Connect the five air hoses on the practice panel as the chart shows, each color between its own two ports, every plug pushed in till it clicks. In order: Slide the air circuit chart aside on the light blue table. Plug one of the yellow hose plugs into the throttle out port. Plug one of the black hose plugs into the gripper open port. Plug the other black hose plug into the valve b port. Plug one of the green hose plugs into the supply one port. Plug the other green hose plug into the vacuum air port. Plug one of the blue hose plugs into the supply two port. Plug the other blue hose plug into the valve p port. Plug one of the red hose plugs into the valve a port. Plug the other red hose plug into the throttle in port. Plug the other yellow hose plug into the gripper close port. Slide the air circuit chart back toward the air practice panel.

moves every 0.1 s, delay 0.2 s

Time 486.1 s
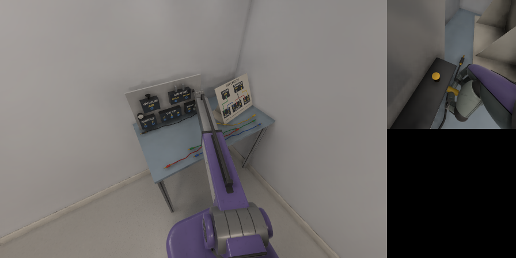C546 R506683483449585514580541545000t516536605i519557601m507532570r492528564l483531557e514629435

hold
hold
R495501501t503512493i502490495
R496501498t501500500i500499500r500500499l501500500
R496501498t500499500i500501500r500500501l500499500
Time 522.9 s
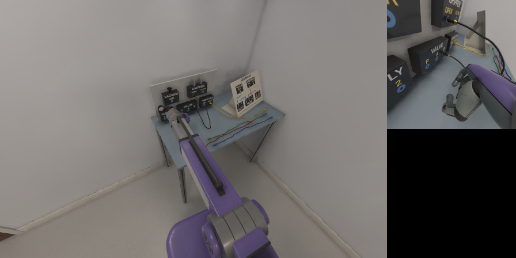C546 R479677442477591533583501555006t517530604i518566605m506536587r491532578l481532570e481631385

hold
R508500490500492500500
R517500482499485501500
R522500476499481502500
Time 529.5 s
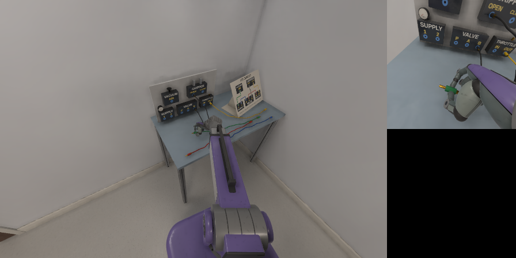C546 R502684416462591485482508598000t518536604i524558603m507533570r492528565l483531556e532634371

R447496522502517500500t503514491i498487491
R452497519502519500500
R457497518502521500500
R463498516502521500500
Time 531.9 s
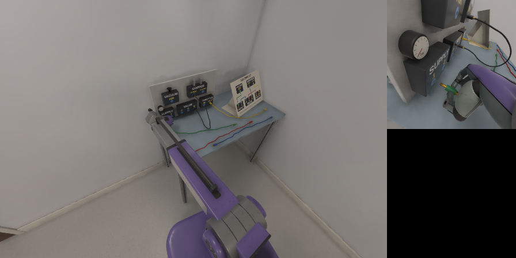C546 R449683442480591535587500549000t519536604i519559604m507533570r492529564l483531556e451636387

hold
hold
R502498499
Rt500505497i502493495
hold
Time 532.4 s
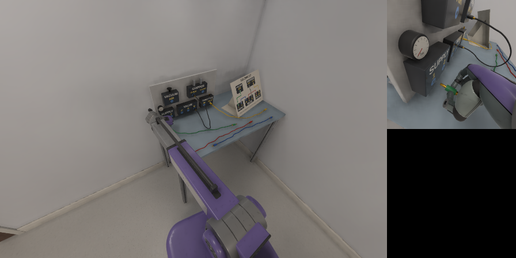C546 R449683442480591535587500549000t519536604i519559604m507533570r492529564l483531556e451636387

R501499500
hold
hold
R498499505496499497500
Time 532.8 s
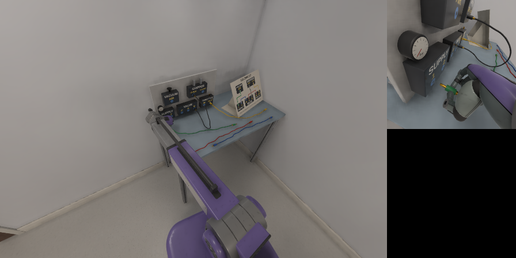C546 R449683442480591535587500549000t519536604i520559603m507533570r492529564l483531556e451636387

R496498510493498495500
R495498511494498496500
R497499507497499499500
R498499505
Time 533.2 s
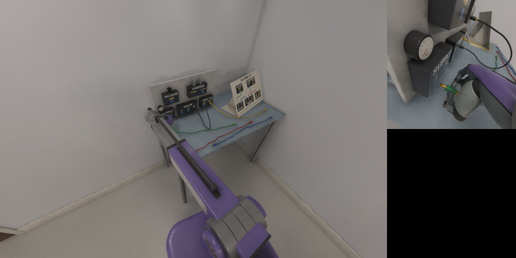C546 R448683444483594531586499551000t519536604i520559603m507533570r492529564l483531556e449635390

R499499504
hold
R500499500
hold
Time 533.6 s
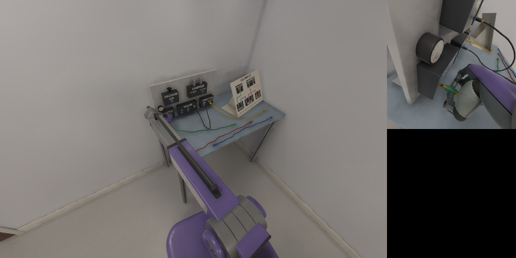C546 R447683446483595528586500551000t519536604i520559603m507533570r492529564l483531556e447635394

hold
hold
R500498501t500508496i501490493m500500501l500500501
R499498503t500509496i501489493
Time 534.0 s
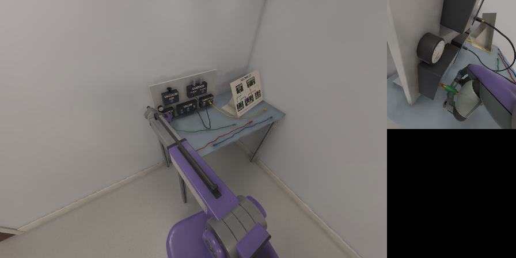C546 R447683447483595528586500551000t519536604i520559603m507533570r492529564l483531556e447635394

R498498504t501510495i502488492
R498499504t502513493i503487491
R498499504t503515492i504485490
R498499504t503517490i503483488
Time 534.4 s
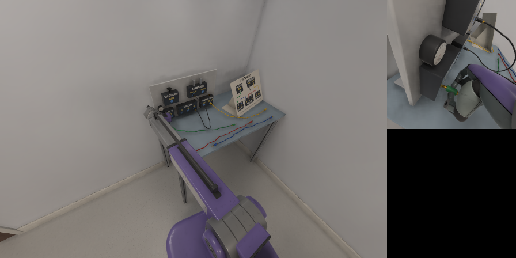C546 R446683448483595528586500551000t517536604i519558603m507532570r492529564l483531556e446635395

R499499503t503520488i504482487m500500499
Rt504522485i505481485
hold
hold
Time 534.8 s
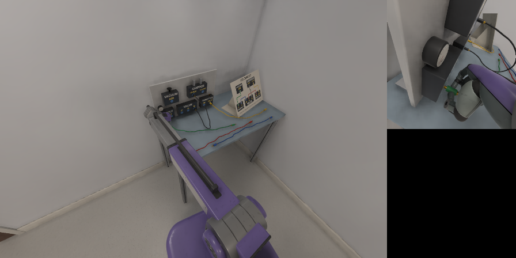C546 R446683449483594528586500551000t517536605i519557602m507532570r492529564l483531556e446635396

hold
hold
hold
R498500502
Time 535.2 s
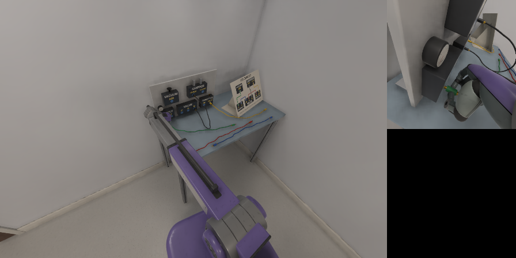C546 R446683449483594528586500551000t517536605i519557602m507532569r492529564l483531556e446635396

R496500504
R495500505
R495501506i504482486
R494501506
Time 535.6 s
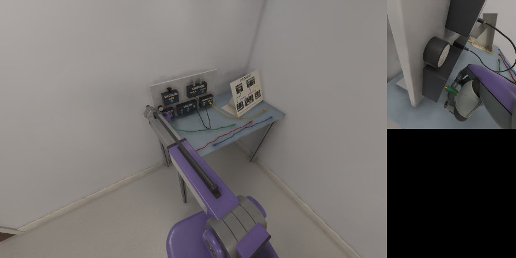C546 R445683449483594528586500551000t517536605i519557602m507532569r492529564l483531556e445635397

R494502507t504522483i504482487
R494502507
R494501505
hold
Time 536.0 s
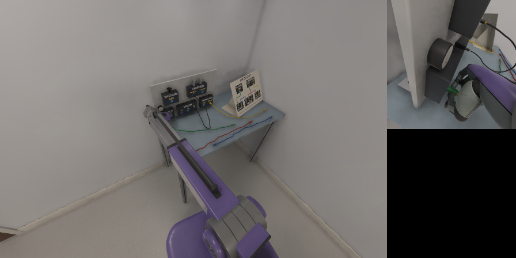C546 R444683450483594528586500551000t516536605i519557602m507532569r492529564l483531556e444635398

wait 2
R497502502t502511493i502490494
R499502499t500499500i500499500r500500501
Ri500501500r500499500
Rr500500499
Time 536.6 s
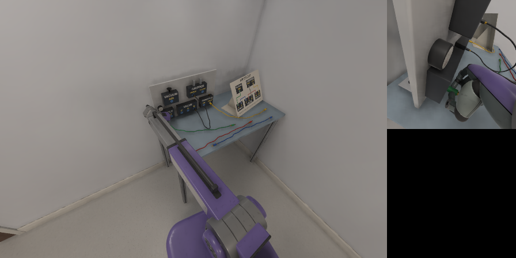C546 R444683451483594529586500551000t516537604i519558602m507532569r492529564l483531556e444635398

R498501500t500499499r500500499
Rt500498500i500500501
Rt500494500i499503501m500500501r500500501
R500500498t501494501i499505502m500500503r499501505l500500502
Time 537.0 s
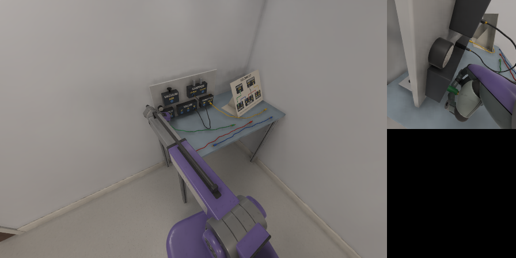C546 R444683450483594528586500551000t516536605i519560602m507532569r492529564l483531557e444635397

R504495492t501496500i498506503m500502511r499501506l500500508
R511488484500501500500i499505503m500501508l500500506
R521481476501504501500t501500499i499502502m500503511r500500506l500501509
R529478470502508502500i500499500m500502507r500500505l500501507
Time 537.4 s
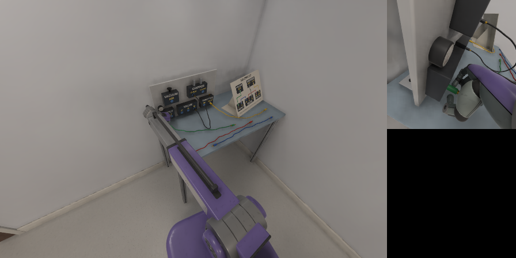C546 R444683449483595528586500551004t516530605i518565604m507533573r492529568l483530559e445634396

R536477467503512503500m500502507r500500505
R541477467503514504500m500501503r500501503l500502504
R545479470503516504500m499501503l500501502
R549483473502517503500i500499500r500501501l500501502
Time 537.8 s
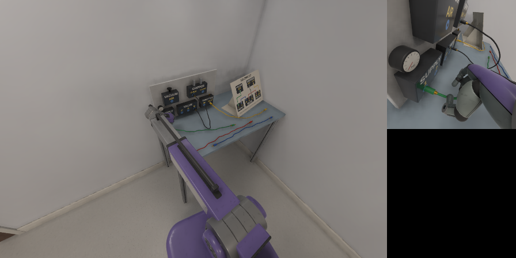C546 R454675438484593532590501543006t517529604i518567605m507535584r492530576l482531568e453628386

R551488477501518501500
R554490481501519501500
R556492484500520501500
R556494485500520501500
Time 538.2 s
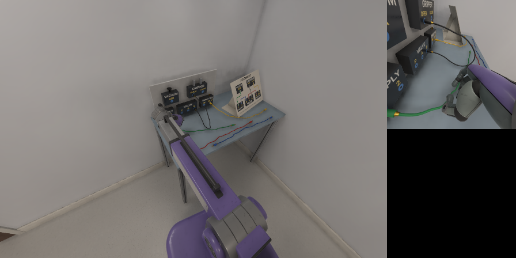C546 R473668427487591539597504522006t517530604i518566605m506536587r492531578l482532570e466622376

R555495486500520500500
R556494486500520500500
R556494486499520500500
R556494487499520500500
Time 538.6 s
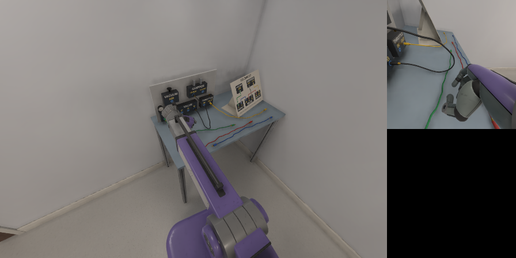C546 R495666421496591542600506495006t517530604i518566605m506536587r492531578l482532570e480620375

R556495488500521500500
R554497491500520500500
R553500497500520500500
R551503505500520500500
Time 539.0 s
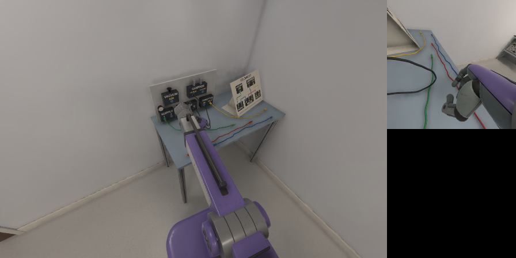C546 R517664415507591541595507469006t517530604i518566605m506536587r492531578l482532570e494618376

R549507513500521500500
R547510519500521500500
R546513524500521499500
R544514526500520499500
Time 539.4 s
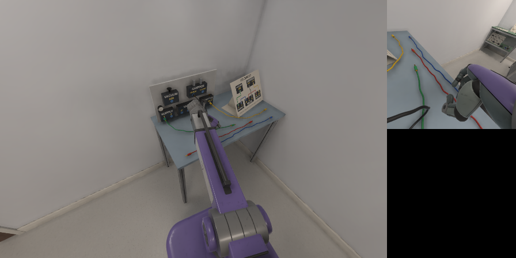C546 R537665416517591538583508444006t517530604i518566605m506536587r492531578l482532570e509619385

R541516528500519500500
R539517529500518500500
R537521531500517500500
R532523531500516500500
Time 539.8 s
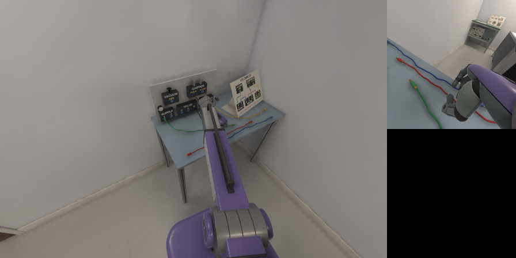C546 R555671426527591532564508423006t517530604i518566605m506536587r492531578l482532570e523624404

R528524531501514499500
R523521528501512499500
R516515518500508500500
R507506508
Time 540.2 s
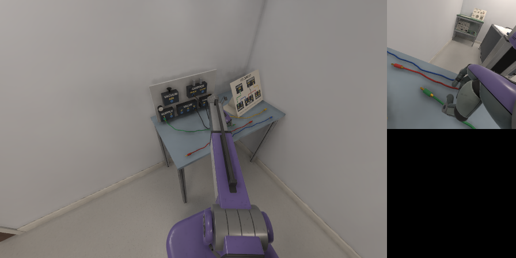C546 R569680439533591525545508411006t517530604i518566605m506536587r492531578l482532570e536632424

R502501501
R501499499501500500500
hold
hold
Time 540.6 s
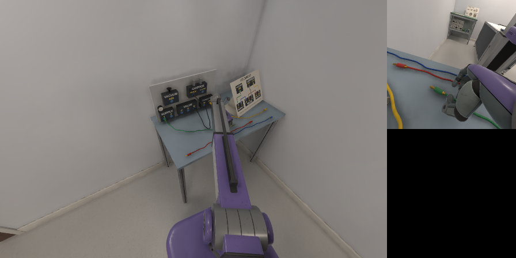C546 R573684444535591522538507408006t517530604i518566605m506536587r492531578l482532570e540636432

hold
hold
hold
R499499499
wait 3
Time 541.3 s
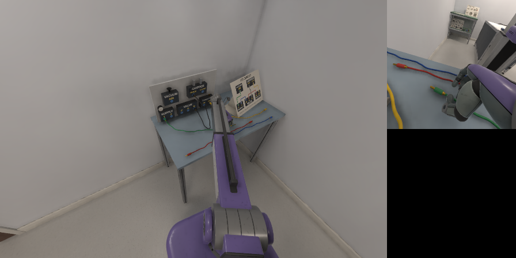C546 R573684444535591522538508408006t517530604i518566605m506536587r492531578l482532570e540636431

R510510502500503500500
R519521505500505500500
R520524505500505500500
R513520503500504500500
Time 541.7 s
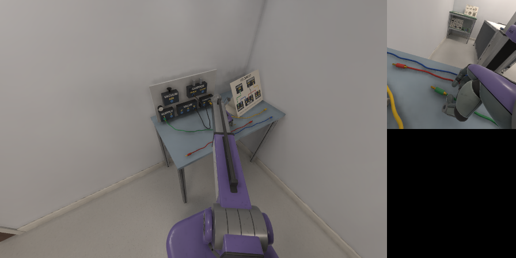C546 R575687444536591521536508407006t517530604i518566605m506536587r492531578l482532570e541637432

R508515501
R504512500
R501506500
R500504500
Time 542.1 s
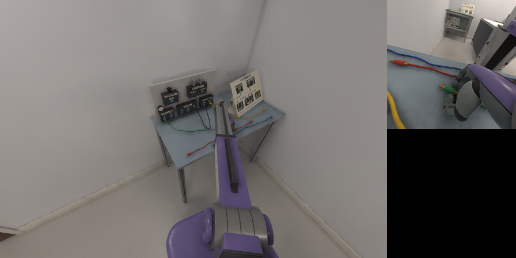C546 R580695445537591519531507405006t517530604i518565605m506536587r492531578l482532570e547645436

Rt500503500i500498501
Rt500505500i500497501
hold
R500503501t500504500i500497501
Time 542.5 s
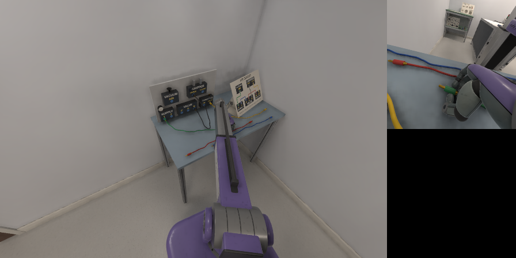C546 R581695445537591519531507405002t517532604i519561603m506536587r492531578l482532570e548646436

Ri500499501
Rt500501499i500498500
Rt501507496i501493497m501499497r500499496l501500498
Rt501513493i502488494m501498496l501499496
Rt501514493i502488493m501498496r500499496l502499496
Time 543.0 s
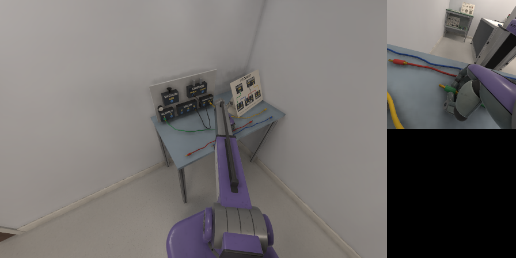C546 R581696446537591520531508405000t518534604i519559603m506536587r492531578l482532570e548646436

Ri502488493m500498496r500499496l502499496
Rm500498496r500499496l501500496
Rt501513493m500498496r500499496l501499496
Ri499488493m500499496r500499496l501499496
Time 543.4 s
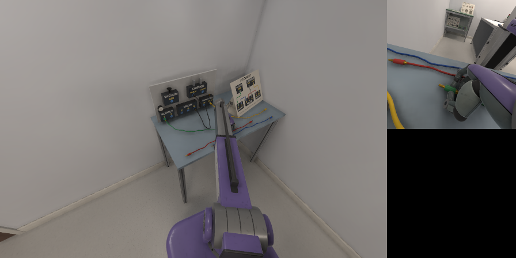C546 R581696446537591520532508405000t518536603i522558602m507534582r492530574l483531565e548646436

R500501500m500499496r500499496l501500496
R500495499500499500500m500499496r500499496
R498486497500498500500m500499496r500499496
R492475490500492500500t501511493i501488493m500500496r500499496l500500498
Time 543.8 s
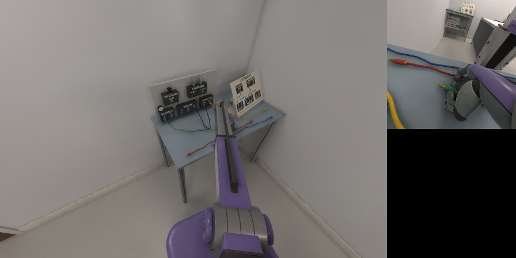C546 R580696446537591520532508405000t518536604i521558603m507532577r492529570l484530560e548646436

R484467483500485500500t500506496i500492496r500500496
R476462477500480500500t500505497i500494497m500500497
R471460476500479500500t500505496i501493496m500501498
R468460477500479500500t500507495i502491495m500501498r500501498
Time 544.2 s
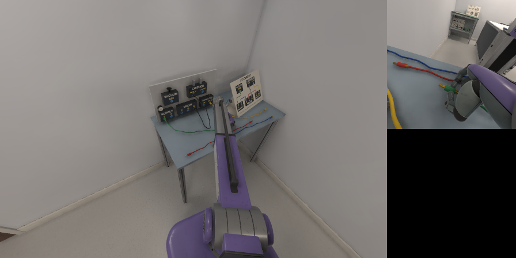C546 R577688442534591523542508409000t518536604i519559603m507532573r492528566l484531557e543638429

R467460478500479500500t500508494i502489494
R466460478500479500500t500510494i502488493
R466462478500480500500t501511493i503487492r499500498
R465463480500480500500t501512492i502486491
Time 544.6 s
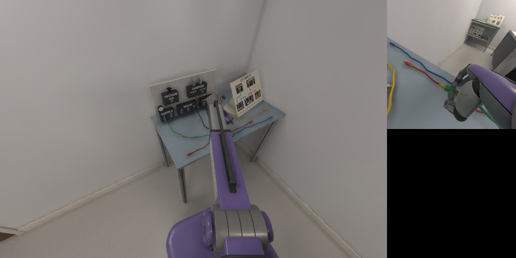C546 R564671434526591533566508426000t518536604i519559604m507532570r492528565l484531556e531624411

R463465482500479500500t502513492i499488492
R460470488500479500500i502487491
R457475494500479500500
R454480500500479500500
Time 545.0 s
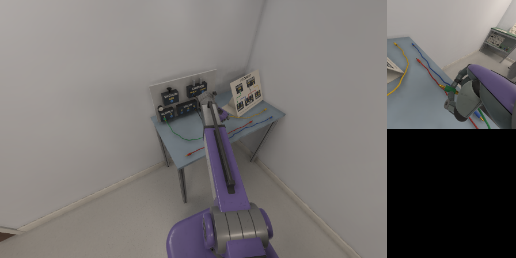C546 R550657426515591538585508448000t517536604i519558603m507532570r492528564l483531556e519612393

R450484505500479500500
R448488509500479500500
R446490512501479501500
R447491513501479501500
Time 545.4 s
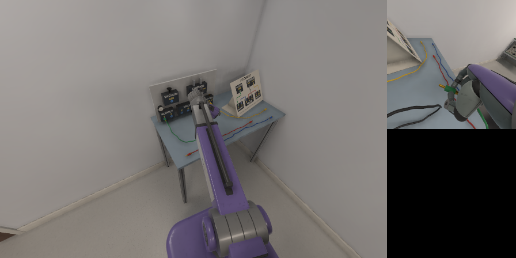C546 R531648426504591541596507474000t517536604i519558603m507532570r492528564l483530556e506605385

R447491513500479501500
R446492513500479500500
R446494515500479500500
R446499517501480499500t501513491
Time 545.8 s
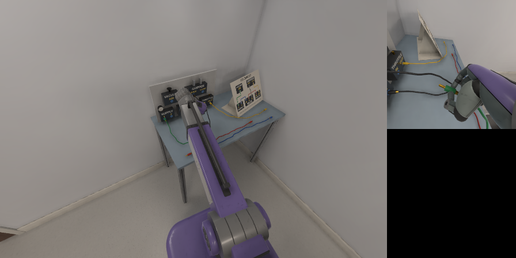C546 R508644431492591540600507503000t517536604i519558603m507532570r492528564l483530556e492602383

R446504521501481499500
R447508524501482498500
R451510526502484497500
R459510528502487497500
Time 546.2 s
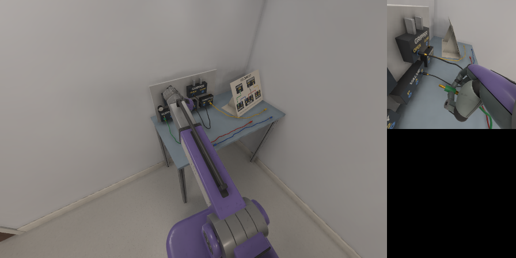C546 R486644438483591537595505531000t517536604i519558603m507532570r492528564l483530556e479602385

R471508528502491498500
R484505520
R493502510501498500500
Rt500511492i502488492m500500499
